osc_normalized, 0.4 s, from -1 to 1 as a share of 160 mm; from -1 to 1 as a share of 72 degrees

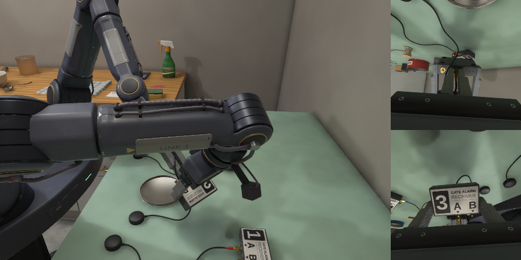R 547 -81 106, -43 30 -85, -57 -82 0, 84. L 520 -66 124, 66 -46 -60, 57 82 1, 8. Camera 640 -515 467, -18 87 -46, 98 21 1

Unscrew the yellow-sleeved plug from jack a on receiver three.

[0.000, 0.000, 0.000, 0.000, 0.000, 0.000, -0.31, -0.006, 0.003, -0.005, -0.002, 0.001, 0.001, 0.59]
